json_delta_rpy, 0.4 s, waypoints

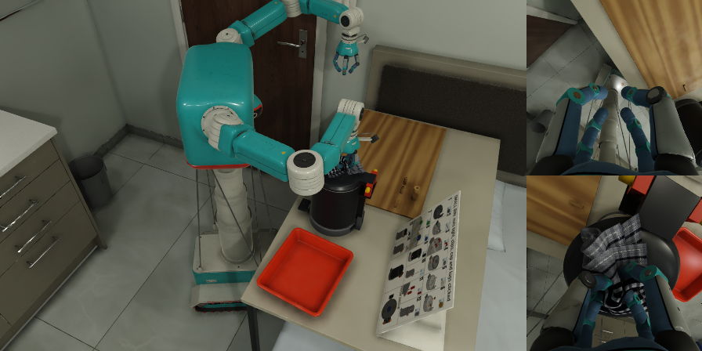R 424 -257 267, 1 0 -100, -75 -66 -1, 6, tips 0 -3 121, 14 0 121, 0 16 116, -14 0 121. L 502 223 340, -1 0 -100, 96 -29 -1, 28, tips 0 21 123, 20 0 123, 0 -20 123, -20 0 123. Base. Camera 155 -1298 1239, 0 72 -70, 100 -3 -3

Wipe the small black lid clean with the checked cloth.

{"right": {"position": {"x": -40.5, "y": 3.2, "z": -2.4}, "rotation": {"roll": 0.0, "pitch": 0.1, "yaw": 0.0}, "grip": 0.00, "thumb": {"thumb_x": 0.0, "thumb_y": 28.9, "thumb_z": -26.2}, "index": {"index_x": -38.9, "index_y": 0.0, "index_z": -35.3}, "middle": {"middle_x": 0.0, "middle_y": -23.2, "middle_z": -15.2}, "ring": {"ring_x": 37.6, "ring_y": 0.0, "ring_z": -34.2}}, "left": {"position": {"x": -0.1, "y": -0.1, "z": 0.1}, "index": {"index_x": 0.2, "index_y": 0.0, "index_z": 0.2}, "middle": {"middle_x": 0.0, "middle_y": 0.4, "middle_z": 0.0}, "ring": {"ring_x": -1.0, "ring_y": 0.0, "ring_z": 0.3}}, "base": {"forward": 0.3, "left": 0.0, "turn_left": 0.0}}
